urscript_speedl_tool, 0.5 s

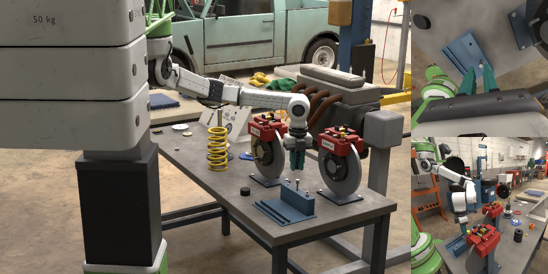R 322 741 1838, 0 100 0, 99 0 11, 20. Base. Camera 1665, -1 32 95, 100 2 0

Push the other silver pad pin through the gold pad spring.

speedl(in_tool([-0.002, 0.003, 0.020, 0.02, 0.00, -0.02]), a=5)
rq_move(200)
set_base([0.000, 0.000, 0.000])
